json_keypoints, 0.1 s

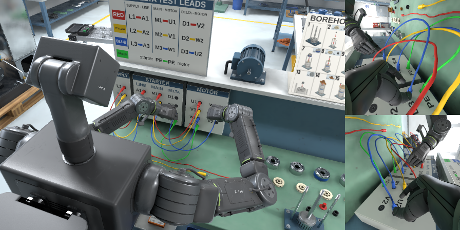R 660 -200 180, 72 0 -69, -1 100 0, 13, tips 13 22 104, 13 57 106, 5 37 62, -8 34 55, -18 33 48. L 657 -1 134, 72 1 -69, -1 100 0, 12, tips 13 -22 104, 13 -57 105, 6 -36 62, -9 -34 54, -18 -33 50. Base. Camera -261 -311 889, 75 25 -61, 33 -94 2
{"right": {"points": [573.8, -200.5, 263.2, 660.2, -216.5, 179.9, 660.0, -183.9, 179.8], "thumb": [12.6, 21.7, 104.0], "index": [12.7, 57.2, 105.7], "middle": [5.3, 36.6, 62.3], "ring": [-8.1, 33.6, 55.2], "little": [-17.7, 32.6, 48.4]}, "left": {"points": [570.0, -1.9, 216.7, 656.6, 15.1, 133.9, 657.0, -16.7, 134.0], "thumb": [12.6, -22.1, 104.4], "index": [13.1, -56.8, 105.0], "middle": [5.5, -36.3, 62.0], "ring": [-8.5, -34.4, 53.8], "little": [-18.1, -32.6, 49.6]}, "base": [0.0, 0.0, 0.000]}

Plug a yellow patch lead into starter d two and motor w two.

{"right": {"points": [522.9, -205.6, 275.1, 607.3, -224.1, 190.3, 609.3, -192.4, 191.4], "thumb": [12.7, 22.1, 104.1], "index": [12.7, 56.1, 105.8], "middle": [5.2, 36.7, 62.0], "ring": [-8.2, 33.8, 54.7], "little": [-17.3, 32.7, 48.8]}, "left": {"points": [519.8, 2.4, 229.4, 603.4, 23.6, 144.6, 606.3, -7.5, 145.4], "thumb": [12.6, -22.3, 104.4], "index": [13.1, -56.9, 104.9], "middle": [5.5, -36.8, 61.3], "ring": [-8.5, -34.3, 54.8], "little": [-18.1, -32.5, 50.1]}, "base": [0.1, 0.0, 0.000]}
